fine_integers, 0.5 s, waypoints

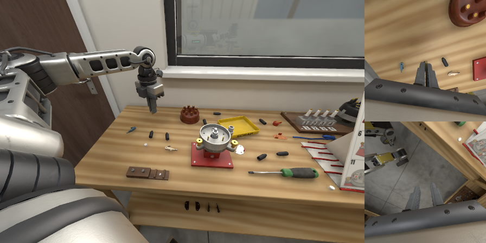R 329 -300 187, 0 0 -100, 98 -21 0, 26. L 419 411 111, 0 0 -100, -3 -100 0, 5. Base. Head 34 38. Camera 112 48 402, 65 44 -61, 56 -83 0
32947,-30005,18726,24395,19760,-32,2576,41948,41087,11114,-31393,537,-8,472,0,0,0,5921,6616

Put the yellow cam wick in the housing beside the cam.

32953,-30014,18723,24397,19761,-20,2576,43460,21891,16215,-30944,-5864,36,0,0,4,-3,5913,6617
